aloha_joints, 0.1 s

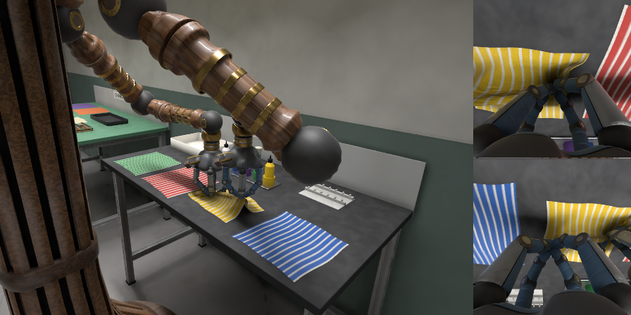R joints 70 57 -116 130 49 -93 21, 443 -208 77, 0 1 -100, 71 70 1, 0, tips 0 -10 175, 12 -1 171, -1 3 171, -14 0 173. L joints 29 50 -107 111 47 -91 42, 447 -43 21, 0 -1 -100, -70 72 0, 22, tips 0 18 176, 0 -1 177, 0 -24 176, -22 -1 176. Torso joints 462. Base. Camera -211 -836 529, 67 67 -33, 71 -70 2
[0.510, 0.881, -1.866, 1.936, 0.826, -1.582, 0.728, 0.11, 0.000, 0.018, 0.176, 0.000, -0.001, 0.177, 0.000, -0.024, 0.176, -0.022, -0.001, 0.176, 1.228, 0.994, -2.019, 2.260, 0.857, -1.630, 0.368, 0.00, 0.000, -0.010, 0.175, 0.012, -0.001, 0.171, -0.001, 0.003, 0.171, -0.014, 0.000, 0.173, 0.462, 0.000, 0.000, 0.000]

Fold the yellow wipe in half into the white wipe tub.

[0.506, 0.886, -1.853, 1.951, 0.835, -1.601, 0.736, 0.10, 0.000, 0.017, 0.176, -0.007, 0.000, 0.175, 0.000, -0.022, 0.175, -0.019, 0.000, 0.175, 1.226, 0.997, -2.011, 2.269, 0.864, -1.640, 0.372, 0.00, 0.000, 0.010, 0.160, -0.012, 0.000, 0.154, 0.000, -0.023, 0.150, 0.014, 0.000, 0.152, 0.462, 0.000, 0.000, 0.000]
